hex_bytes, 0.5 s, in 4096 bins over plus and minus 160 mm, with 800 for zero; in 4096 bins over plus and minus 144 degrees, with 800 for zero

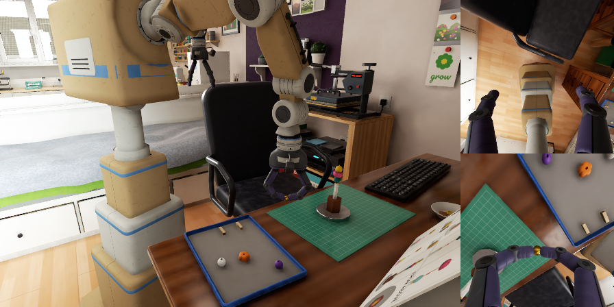R 141 359 648, 0 100 0, -98 0 19, 8, tips 0 -13 129, 0 11 130. L -128 102 1207, 0 100 0, 75 0 -67, 126, tips 0 75 146, 0 -74 147. Base. Camera 451, -1 33 94, 100 2 0

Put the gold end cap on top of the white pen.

6315235D67FD7FE592FFF800800800800800800800800800800800800000800800800800800800800800800
